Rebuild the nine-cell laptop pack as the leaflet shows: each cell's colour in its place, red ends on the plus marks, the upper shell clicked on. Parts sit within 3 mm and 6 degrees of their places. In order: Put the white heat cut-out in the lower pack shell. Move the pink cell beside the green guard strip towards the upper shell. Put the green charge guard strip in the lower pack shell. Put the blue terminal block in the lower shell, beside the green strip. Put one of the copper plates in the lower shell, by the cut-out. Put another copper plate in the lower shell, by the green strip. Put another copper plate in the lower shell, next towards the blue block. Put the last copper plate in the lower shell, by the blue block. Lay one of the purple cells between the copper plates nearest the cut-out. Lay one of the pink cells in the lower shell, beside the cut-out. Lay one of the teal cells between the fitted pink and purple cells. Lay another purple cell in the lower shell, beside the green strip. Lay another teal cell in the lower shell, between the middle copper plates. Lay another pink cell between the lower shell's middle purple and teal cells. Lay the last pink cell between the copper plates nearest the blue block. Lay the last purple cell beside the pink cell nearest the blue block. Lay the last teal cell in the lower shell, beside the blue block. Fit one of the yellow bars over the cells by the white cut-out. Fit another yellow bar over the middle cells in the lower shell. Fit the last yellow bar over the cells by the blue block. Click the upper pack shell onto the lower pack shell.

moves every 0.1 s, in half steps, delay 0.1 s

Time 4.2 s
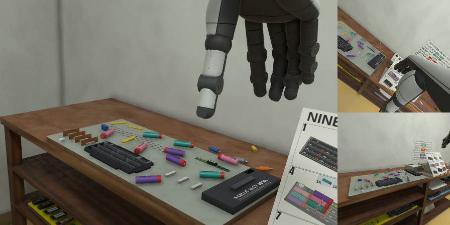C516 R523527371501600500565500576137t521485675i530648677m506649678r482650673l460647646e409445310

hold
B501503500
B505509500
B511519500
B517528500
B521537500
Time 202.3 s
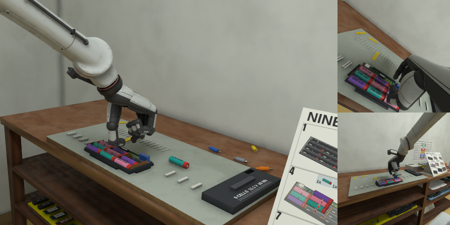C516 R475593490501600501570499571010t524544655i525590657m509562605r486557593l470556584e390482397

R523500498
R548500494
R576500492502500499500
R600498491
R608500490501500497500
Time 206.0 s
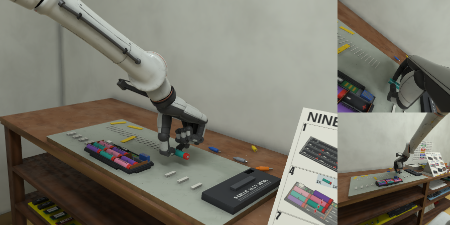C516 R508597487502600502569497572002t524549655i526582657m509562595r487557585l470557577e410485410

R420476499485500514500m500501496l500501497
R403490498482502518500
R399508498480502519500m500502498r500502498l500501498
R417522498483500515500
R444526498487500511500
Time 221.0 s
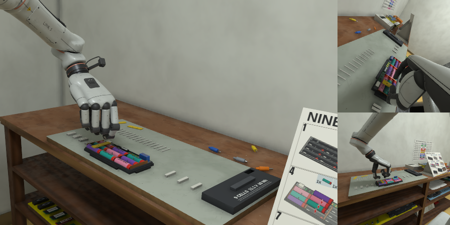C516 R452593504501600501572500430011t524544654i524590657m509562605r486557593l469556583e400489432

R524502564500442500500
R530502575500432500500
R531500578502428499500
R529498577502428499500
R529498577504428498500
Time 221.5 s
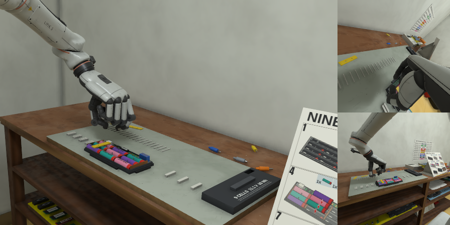C516 R459593521501600499597499476011t524544654i524590657m509562605r486557594l470555584e400489433

R529500577504428500500
R530498576504428500500
R529498577504430500500
R526500572506434499500
R526498567506436499500
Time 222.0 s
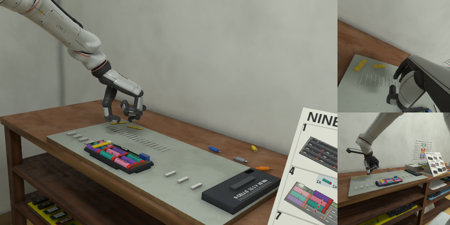C516 R466594542501600498591500541011t524544654i524590657m509562605r486557594l470555584e405491435

R524498558506446499500
R523498551506452499500
R522500545506456499500
R519500540505464502500
R514500529505474502500
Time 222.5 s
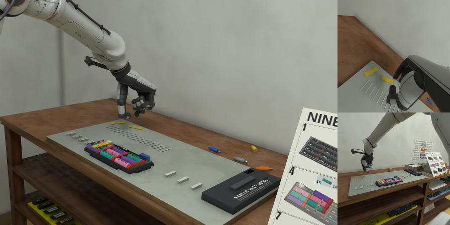C516 R472594558502600499559499580011t524544654i524590657m509562605r486557594l470555584e412496441

R507500519504484500500
hold
R500498500503498501500
hold
hold
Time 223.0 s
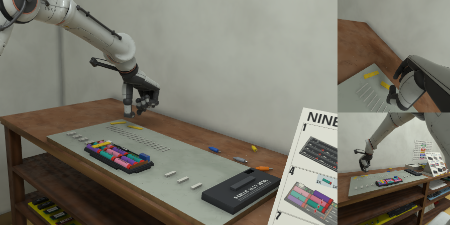C516 R474594563502600501548498588011t524544654i524590657m509562605r486557594l470555584e415499444

R500520496
R500540496
R501546497
R501536497
R501528497
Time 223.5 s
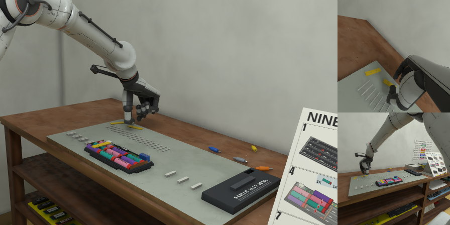C516 R474601563501600501548498588011t524544654i524590657m509562605r486557594l470555584e417500446

R498522496
R499510498
hold
hold
Rt500504500i500496500
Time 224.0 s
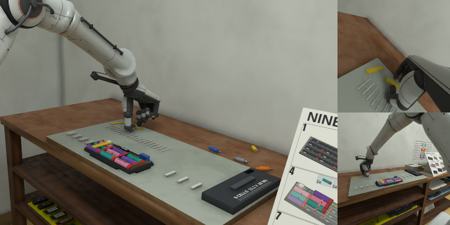C516 R475606563502600502548497588011t524544654i525590656m509562605r486557594l470555584e417501447

hold
Rt500504500
Rt500503500i500496500
Ri500496500
Rt500502500
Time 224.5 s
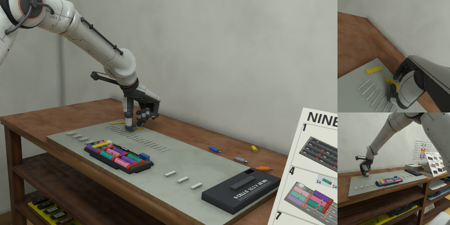C516 R475606563502600502548497588005t524549654i525587656m509562605r486557594l470555584e417501447

Rt500503500i500496500
Ri500496500
Rt500503500
Rt500503500i500496501
Rt500503500i500496501
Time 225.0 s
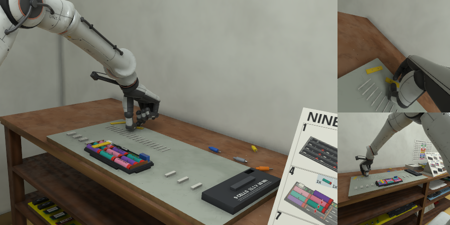C516 R475606563502600502548497588000t524552655i525584656m509562605r486557594l470555584e417501447

Rt500499500i500500501
Rt501501498i501498498m500500499r500501498l500501499
Rt501502498i501497498m500500495r500500496l501501496
R497502495t501504499i501496499r500500496
R498496496m500500495r500500496l501501496
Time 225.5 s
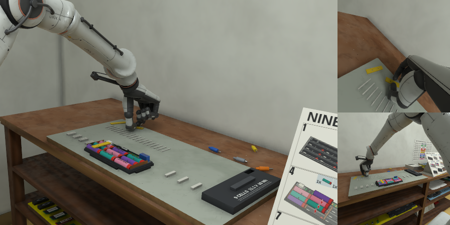C516 R475606563502600502548497588000t525552654i526584656m509562602r486557591l470556582e417501447

R498488496i500496499m500500496r500500496l501501497
R498478496t500503498m500500496r500501496l500501497
R499464498m500500496r500501496l500501497
R500456500m500500496r500501496l500501497
R500458491500496500500
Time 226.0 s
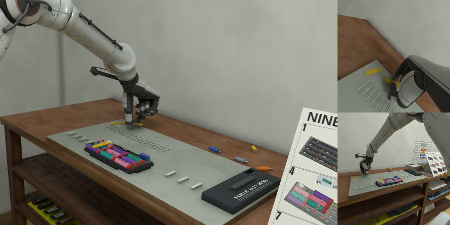C516 R474600563502600502548498588000t525552655i525584657m509562595r486558585l470558576e416500445

R498466477500488500500m500501497r499501497l500501498
R495470458501480502500
R494472438499472503500r500502498
R493478426499464503500
R491490422499462503500
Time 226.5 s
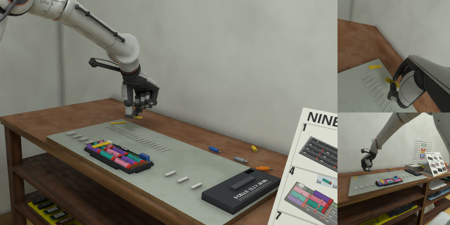C516 R473592553502600502532498595000t525552655i525584657m509563591r486559581l469559574e415495437

R490496416499458503500
R490498411499456503500
R489498403499452503500
R487498395499448503500
R486498384499442503500
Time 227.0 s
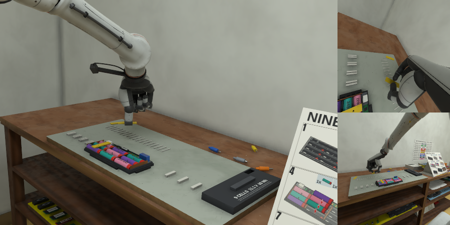C516 R470592529502600502491498600000t524552655i525584657m509563591r486560581l469559574e414489425

R485498378497440504500
R487506382495442504500
R488520388495444504500
R488530406495452504500
R491534435495468503500
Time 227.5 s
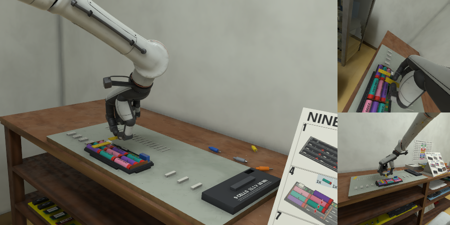C516 R466594499501600503442498581000t524552655i525584657m509563591r486560581l469559574e415487417

R496528464495482503500
R497514484
R499504494
hold
hold
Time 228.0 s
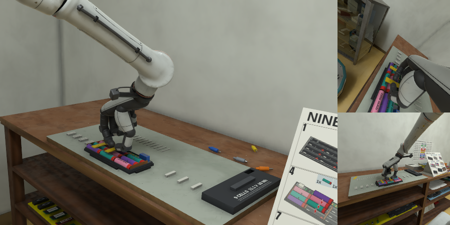C516 R465599492500600501433499574000t524552655i525584657m509563591r486560581l469559574e418488417

R501504497498504501500
R504508498498508501500
R502508499
R499504498
R498500496
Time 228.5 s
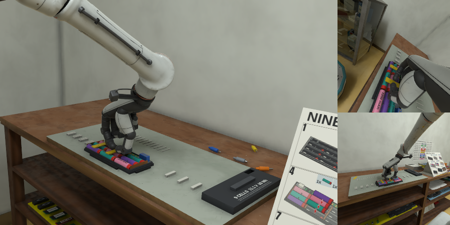C516 R466601492499600500436499577000t524552655i525584657m509563591r486560581l469559574e418488417

R500498496
R501500497
R502500499
R501498502
R498498501
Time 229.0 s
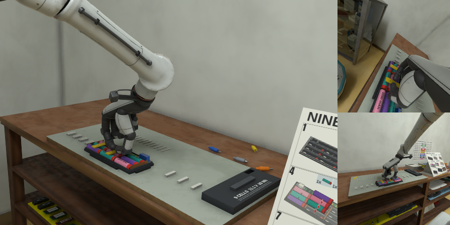C516 R466601492499600500436499577000t524552654i525584657m509563591r486560581l469559574e418488418

R495498498
hold
R497498495
R502500495
hold
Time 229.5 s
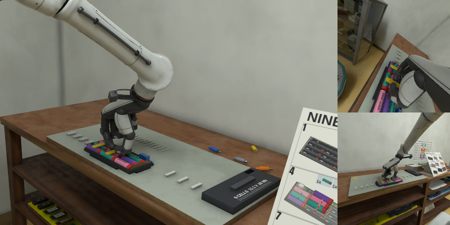C516 R466601492499600500436499577000t524552654i525584657m509563591r486560581l469559574e418488417

R500500500
hold
R500500500
hold
hold
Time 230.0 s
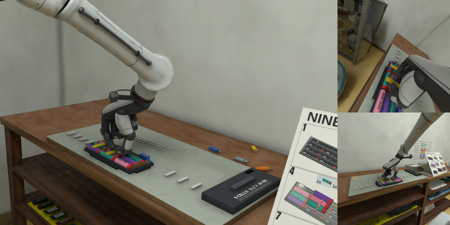C516 R466601492499600500436499577000t524552654i525584657m509563591r486560581l469559574e418488418

hold
hold
hold
R497498499
hold
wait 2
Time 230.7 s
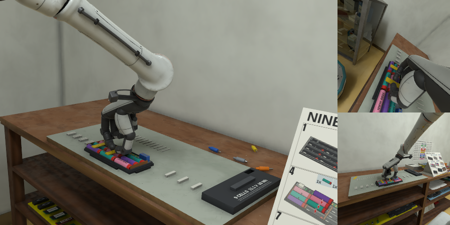C516 R466601492499600500436499576000t524552654i525584657m509563591r486560581l469559574e418488418

Rt500502500i501498499
Rt500501500i500499500
Rt500499500i500501500
Rt500498500i499502500
Rt500497500i499503500
Rt500493500i499506500m500499506r500499503l501498503
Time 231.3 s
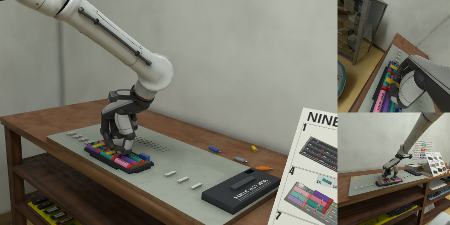C516 R466601492499600500436499577001t524551655i525584657m509563591r486560581l469559574e418488418

Rm500500509r500496505l500499505
Ri500503500m500500509r500498508l500500505
Rt500498500m500500507l500500504
Rm500499505r500501505
Rm500500503r500500503l500500502
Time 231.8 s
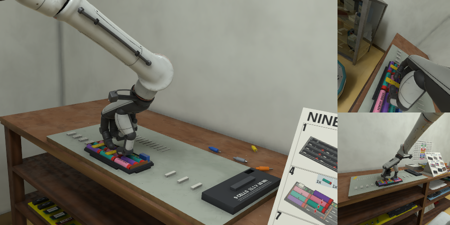C516 R466601492499600500436499577011t524544655i525590657m509562602r486557589l469558580e418488417

R499496498m500500502r500500503l500500502
R499490498r500500503
R499480498l501499501
R500470500l501499501
R500460500
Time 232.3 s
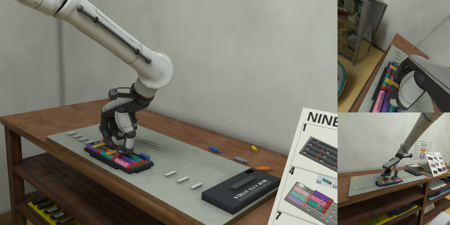C516 R466599492499600500436499577011t524544655i525590657m509562605r486557594l469557582e417488417

R499464512501502502500l500499501
R496482533500504500500l500499501
R492498562500506500500
R488502590500508500500l501499501
R487500606500508500500l501500501
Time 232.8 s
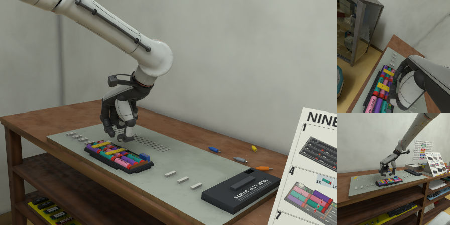C516 R465593500499600500438499578011t524544655i525590657m509562605r486557594l469556584e417488418

R487500611502510499500
R488500608504510498500
R488500608504510498500
R488500608503510496500
R487500611504510498500
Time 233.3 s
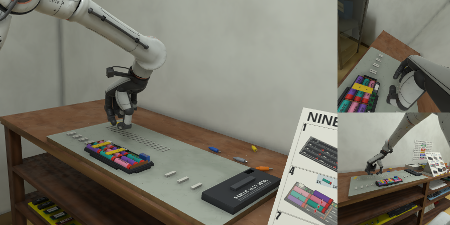C516 R462593529498600499445500583011t524544655i525590657m509562605r486557594l470556585e421495432

R487500611505510497500
R488500608505510497500
R487500611504510498500
R487502606504510498500
R489504592504510498500
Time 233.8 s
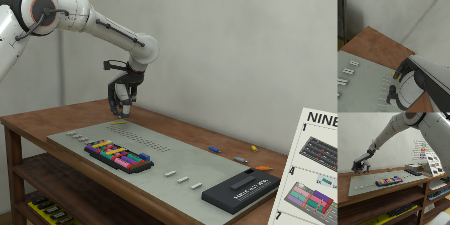C516 R459594559499600499452501588011t524544655i525590657m509562605r486557594l470556585e425506449

R492504566
R498502537505504497500
R500498513
hold
hold
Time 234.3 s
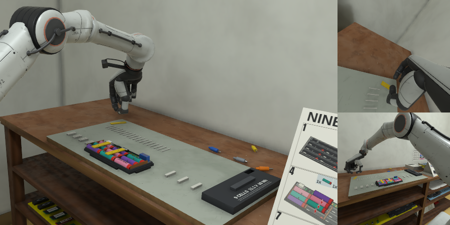C516 R457595575500600500457500590011t524544655i525590657m509562605r486557594l470556585e425515458

hold
hold
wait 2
R503496496
hold
R501498497
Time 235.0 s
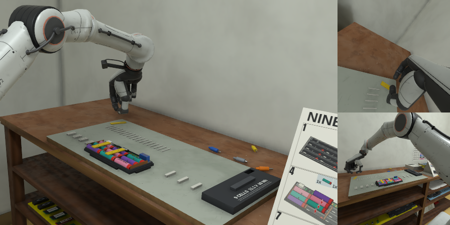C516 R457595575500600501457500590011t524544655i525590657m509562605r486557594l470556585e425515458

hold
R499502498
R499516498
R499534498
R501542497
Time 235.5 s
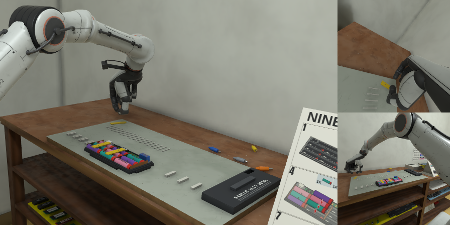C516 R457596575500600501457500590011t524544655i525590657m509562605r486557594l470556585e425515458

R501536497
R501528497
R499520498
R499510498
hold
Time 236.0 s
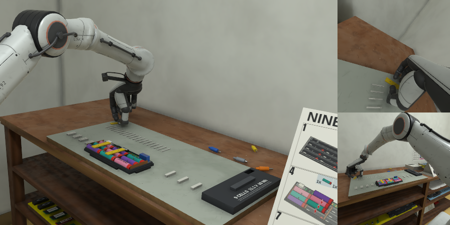C516 R457605575500600501457500590011t524544655i525590656m509562605r486557594l470556585e426517460

R500502496
Ri499500501
Rt501503500i500498501
Rt500505500i500496501
Ri500496501
Rt500503500i500495500
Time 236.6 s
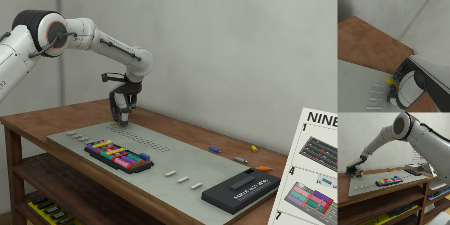C516 R457605575500600501457499590007t524547655i525588657m509562605r486557594l470556585e426517460

Rt500502500i500495500
Rt500502500i500495500
Rt500503500i500495500
Rt500503500i500495500
Rt500503500i500495500
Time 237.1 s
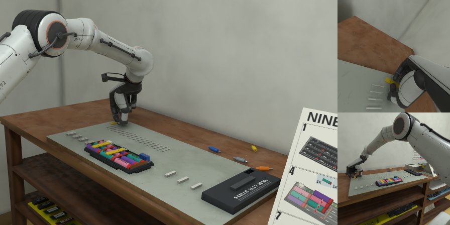C516 R457605575500600501457499590000t524551655i525583656m509562605r486557594l470556585e426517460

Rt500499500i500499500
Rt501501498i501497498m500500498r500500498l500500498
Rt501502498m500499495r500500496l500500496
Rt501503498i501496499l501500496
R500496496m500500495r499500496l501501496
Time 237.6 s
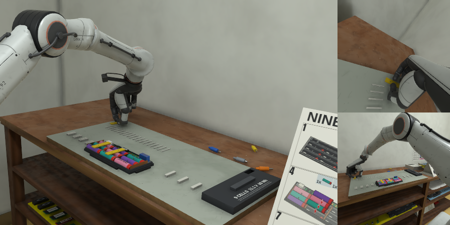C516 R457606575500600501457499590000t525551654i526582656m509561602r486557591l470556582e426517460

R500490496m500500495r499500496l501501496
R500482496r500500496
R501472497m500500496r500501496l500501497
R501462497i500497498m500501496r500501496l500501497
R500456496500498500500
